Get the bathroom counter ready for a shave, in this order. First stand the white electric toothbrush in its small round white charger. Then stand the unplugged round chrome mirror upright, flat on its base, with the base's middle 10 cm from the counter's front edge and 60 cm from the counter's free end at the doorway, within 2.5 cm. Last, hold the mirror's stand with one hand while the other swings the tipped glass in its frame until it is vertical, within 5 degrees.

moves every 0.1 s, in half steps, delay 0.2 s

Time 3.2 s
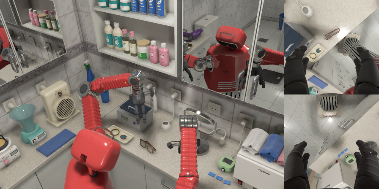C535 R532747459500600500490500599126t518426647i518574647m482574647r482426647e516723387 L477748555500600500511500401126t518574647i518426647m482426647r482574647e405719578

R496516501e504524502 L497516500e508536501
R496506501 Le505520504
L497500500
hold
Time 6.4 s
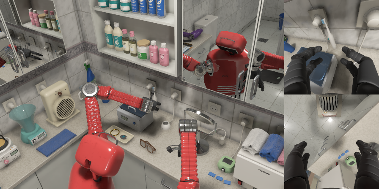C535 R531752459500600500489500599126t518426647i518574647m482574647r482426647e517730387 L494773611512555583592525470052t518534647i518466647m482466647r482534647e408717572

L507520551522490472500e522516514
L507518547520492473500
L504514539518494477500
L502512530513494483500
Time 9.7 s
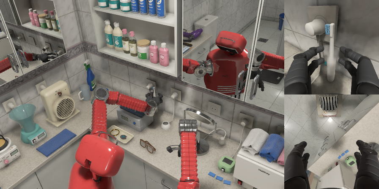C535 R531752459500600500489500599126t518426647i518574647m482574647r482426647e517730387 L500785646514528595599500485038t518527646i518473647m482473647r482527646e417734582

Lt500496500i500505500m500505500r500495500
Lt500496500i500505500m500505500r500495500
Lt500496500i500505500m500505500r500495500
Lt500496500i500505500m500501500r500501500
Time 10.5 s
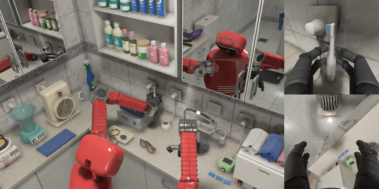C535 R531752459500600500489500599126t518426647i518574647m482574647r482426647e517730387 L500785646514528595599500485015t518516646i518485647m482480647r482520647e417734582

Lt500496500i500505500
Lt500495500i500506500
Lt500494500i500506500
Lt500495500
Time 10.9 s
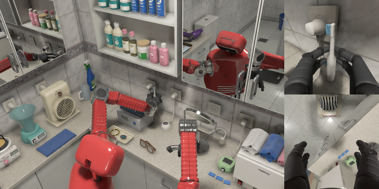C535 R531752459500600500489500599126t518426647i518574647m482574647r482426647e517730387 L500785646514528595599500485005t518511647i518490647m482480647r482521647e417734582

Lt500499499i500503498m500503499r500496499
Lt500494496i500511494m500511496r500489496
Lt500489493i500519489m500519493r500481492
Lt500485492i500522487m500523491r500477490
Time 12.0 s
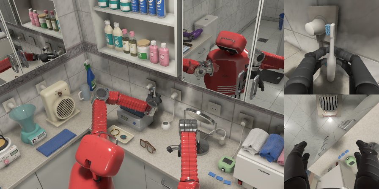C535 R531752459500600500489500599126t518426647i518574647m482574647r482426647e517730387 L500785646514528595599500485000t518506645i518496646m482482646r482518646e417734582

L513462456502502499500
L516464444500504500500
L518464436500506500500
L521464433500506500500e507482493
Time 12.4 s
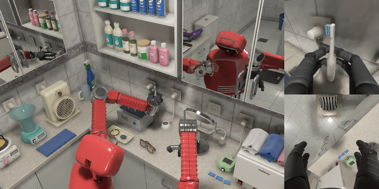C535 R531752459500600500489500599126t518426647i518574647m482574647r482426647e517730387 L502779639515527595599500484000t518506645i518496646m482482646r482518646e417732581

L520466432500506500500e511482492
L521472430500506500500
L521478430500506500500
L521484430500506500500
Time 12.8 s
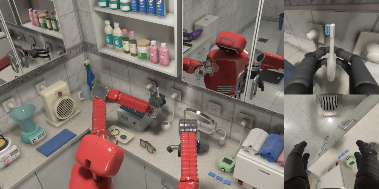C535 R531752459500600500489500599126t518426647i518574647m482574647r482426647e517730387 L507772625519528594598500480000t518506645i518496646m482482646r482518646e418728580

L520488429500506500500
L519498437
L516508447500502500500
L512512462500502500500
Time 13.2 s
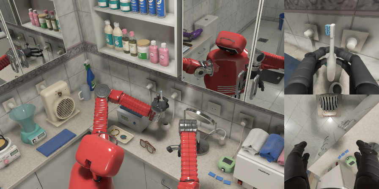C535 R531752459500600500489500599126t518426647i518574647m482574647r482426647e517730387 L512769610523528593597500476000t518506645i518496646m482482646r482518646e423727579

L507508473
L502502486
hold
L497498500
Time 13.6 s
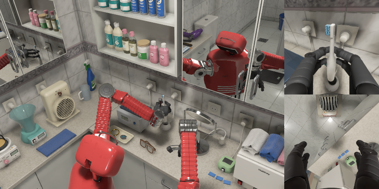C535 R531752459500600500489500599126t518426647i518574647m482574647r482426647e517730387 L514772603524528593597500475000t518506645i518496646m482482646r482518646e429726579

hold
hold
hold
L502504499
L506510498
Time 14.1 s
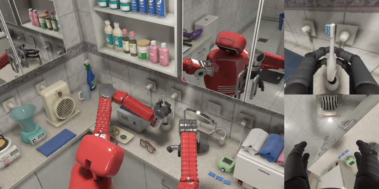C535 R531752459500600500489500599126t518426647i518574647m482574647r482426647e517730387 L514772603524528593597500475000t518506645i518496646m482482646r482518646e430726578

L507514500
L504516499497500500500
L502516499
L499518498500500500500
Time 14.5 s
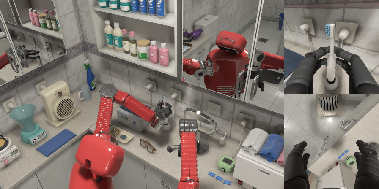C535 R532752459500600500489500599126t518426647i518574647m482574647r482426647e517730387 L516775603524528593597500475000t518506645i518496646m482482646r482518646e432726579

L499518498
L497520500
L497520500
L497520500
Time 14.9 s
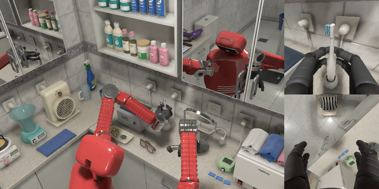C535 R531752459500600500489500599126t518426647i518574647m482574647r482426647e517730387 L516780602524528593597500475000t518506645i518496646m482482646r482518646e434728579

L500510500
hold
hold
hold
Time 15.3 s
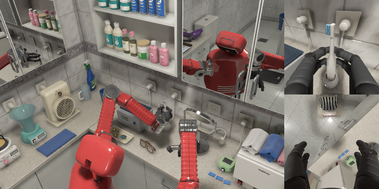C535 R531752459500600500489500599126t518426647i518574647m482574647r482426647e517730387 L516783603524528593597500475000t518506646i518496646m482482646r482518646e436729580

L497500500t500487493r500479491
Lt500495496i500511493m500514494r500485494
Lt500509500i500492499m500501499r500499499
Lt500519501i500479501m500492501r500508501
Lt500519502i500477502m500491501r500510501
Li500483502m500491501r500510501
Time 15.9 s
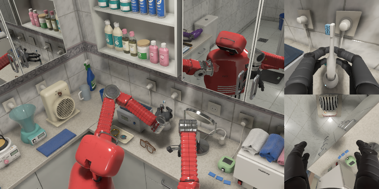C535 R531752459500600500489500599126t518426647i518574647m482574647r482426647e517730387 L516783603524528593597500475001t518511645i518494644m482481646r482519646e436729580

Lm500496500r500504500
Lt500501500m500499500
Lr500499500
hold
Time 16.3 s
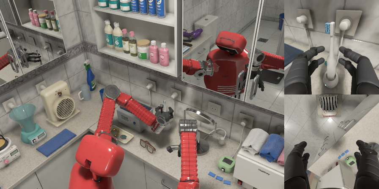C535 R531752459500600500489500599126t518426647i518574647m482574647r482426647e517730387 L516783603524528593597500475037t518527647i518474647m482472646r482528646e436729580

hold
R501502504504504499500t500503500i500497500m500497500r500503500 L494494482t500503500i500497500m500497500r500503500
R503510510509510499500t500507500i500493500m500493500r500507500e501500487 L489490464e514474485
R508518514513518498500t500510500i500490500m500490500r500510500 L484484440e525444467
R511522519518522497500t500510500i500490500m500490500r500510500 L479478426m500499500r500501500e532430452
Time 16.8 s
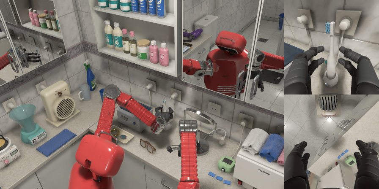C535 R532753460500600502492498600126t518428647i518572647m482572647r482428647e517730387 L515783600524529593597500475040t518528647i518472647m482472646r482528646e436729579

R513528525522526496500t500509500i500490500m500490500r500510500 L478462418e525438455
R514534529525530497500t500507500i500490500m500490500r500510500 L477444416e509448461
R514532529524530500500t500505500i500489500m500489500r500511500 L480424431
R514532529526530501500t500505500i500489500m500489500r500511500 L483410446
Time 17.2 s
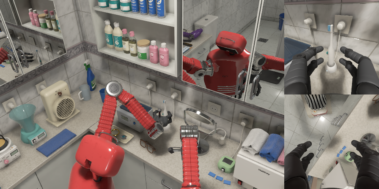C535 R535759465504599515508485599102t518441647i518559647m482559647r482441647e518733383 L511777585524528593597500475043t518530647i518470647m482470646r482530646e441717571

R515532531526530501500t500506500i500489500m500489500r500511500 L488410459
R513534532527530503500t500507500i500489500m500489500r500511500 L489422468
R513532532527528503500t500508500i500489500m500489500r500511500 L492440479
R513530532528528505500t500509500i500489500m500489500r500511500 L494458485
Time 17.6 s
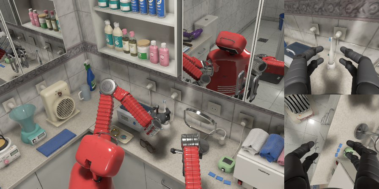C535 R538766472508595531530468590082t518448647i518546647m482546647r482454647e521739379 L508760574524528593597500475044t518530647i518470647m482470646r482530646e437708565

R515528534529528506500t500509500i500495500m500495500r500505500 L497474492
R513528535527526507500t500509500i500495500m500495500r500505500
R512526538527526507500t500509500
R514526539529526509500t500505500i500497500m500497500r500503500
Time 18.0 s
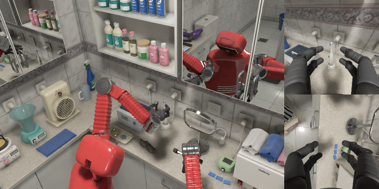C535 R541773480512587547548453574061t518459647i518535647m482535647r482465647e523748376 L508753571524529593597500475044t518530647i518470647m482470646r482530646e433704562

R512522538530524511500t500505500e505538494
R511522539529524513500t500508498i500487497m500487497r500513497e504536495
R510520542529522513500t500502500i500499500m500499500r500501500 L497498500
R510520542529522513500i500502500m500502500r500498500
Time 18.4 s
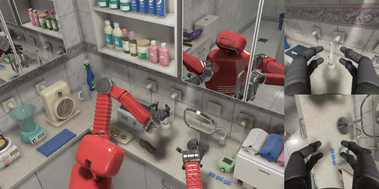C535 R545778488516577561564445553050t518467647i518532647m482532647r482468647e525756375 L508753571524528593597500475044t518530647i518470647m482470646r482530646e433704562

R510520542529520513500
R512518543530520515500t500499500
R510516545529520516500i500501500m500501500
R510516545530520518500
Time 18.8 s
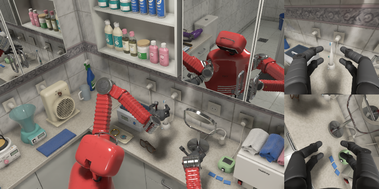C535 R547783498519565574577443531047t518468647i518531647m482531647r482469647e525765376 L508753571524528593597500475044t518530647i518470647m482470646r482530646e434704562

R509516547533518518500
R510518545533516518500
R510518545531514519500
R510516545531514519500
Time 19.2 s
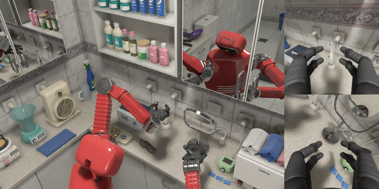C535 R550786508522551584586450508048t518468647i518532647m482532647r482468647e525775379 L508753571524528593597500475044t518530647i518470647m482470646r482530646e434704562

R511518546531512519500
R511518546532512521500
R511518546532510521500e478560535
R510518545531508522500
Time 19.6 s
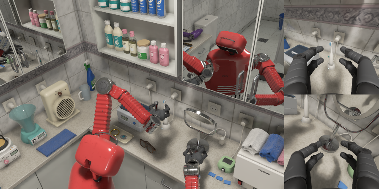C535 R552790518523534591593464490048t518468647i518532647m482532647r482468647e522788385 L508753571524528593597500475044t518530647i518470647m482470646r482530646e434704562

R510518545531508522500
R510516545531506522500
R509516540528504519500
R509512533523504515500
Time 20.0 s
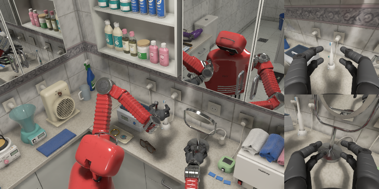C535 R555794527524518595596484478048t518468647i518532647m482532647r482468647e518800393 L508753571524528593597500475044t518530647i518470647m482470646r482530646e434704562

R504510526519502513500
R501504519513502508500
R501500509508502504500
hold
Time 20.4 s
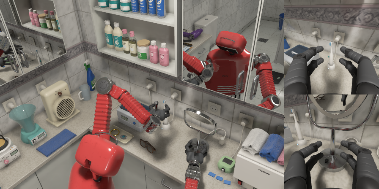C535 R556796534525505597597498475048t518468647i518532647m482532647r482468647e513806401 L508753571524528593597500475044t518530647i518470647m482470646r482530646e434704562

R500498500500500500500
R497498500
hold
hold
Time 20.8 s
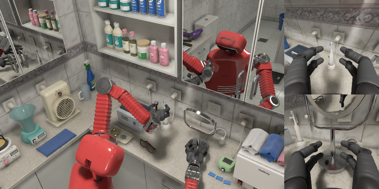C535 R557797535525503597597500475048t518468647i518532647m482532647r482468647e513806402 L508753571524528593597500475044t518530647i518470647m482470646r482530646e434704562

R497494500
hold
R497494500
hold
hold
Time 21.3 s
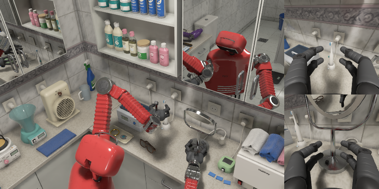C535 R557796535525503597597500475048t518468647i518532647m482532647r482468647e512807402 L508753571524528593597500475044t518530647i518470647m482470646r482530646e434704562

hold
R501498509t500504500i500497500m500497500r500503500
R505498521t500505500i500495500m500495500r500505500
R507496534t500505500
R511496539t500505500i500495500m500495500r500505500
R514496539t500504499i500494499m500494499r500506499
